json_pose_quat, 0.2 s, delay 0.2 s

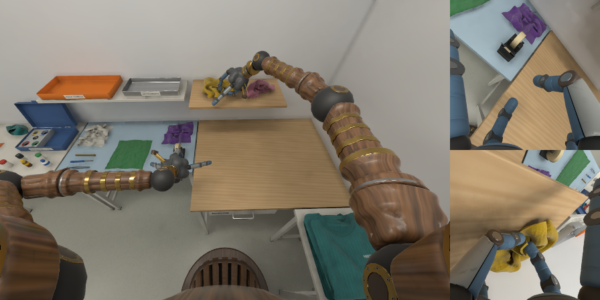R 986 15 1172, 27 65 -71, 26 66 70, 5, tips 0 -13 178, 142 0 162, 0 12 177, -140 0 163. L 587 226 1009, 71 3 -71, 70 2 71, 49, tips 0 34 179, 144 0 160, 0 -34 179, -146 0 157. Base. Head 0 52. Camera 114 2 1731, 61 0 -79, 0 -100 0
{"right": {"position": [0.986, 0.015, 1.172], "rotation": [0.075, 0.176, 0.908, 0.372], "gripper": 0.005, "thumb": [0.000, -0.013, 0.178], "index": [0.142, 0.000, 0.162], "middle": [0.000, 0.012, 0.177], "ring": [-0.140, 0.000, 0.163]}, "left": {"position": [0.587, 0.226, 1.009], "rotation": [0.265, 0.641, 0.665, 0.278], "gripper": 0.049, "thumb": [0.000, 0.034, 0.179], "index": [0.144, 0.000, 0.160], "middle": [0.000, -0.034, 0.179], "ring": [-0.146, 0.000, 0.157]}, "base": [0.000, 0.000, 0.000], "head": [-0.001, 0.909]}

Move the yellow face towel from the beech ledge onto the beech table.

{"right": {"position": [0.986, 0.013, 1.171], "rotation": [0.071, 0.177, 0.911, 0.366], "gripper": 0.000, "thumb": [0.000, -0.007, 0.179], "index": [0.146, 0.000, 0.158], "middle": [0.000, 0.007, 0.179], "ring": [-0.146, 0.000, 0.158]}, "left": {"rotation": [0.265, 0.641, 0.664, 0.278], "thumb": [0.000, 0.035, 0.179], "index": [0.147, 0.000, 0.157], "middle": [0.000, -0.035, 0.179], "ring": [-0.146, 0.000, 0.158]}, "head": [0.000, 0.909]}
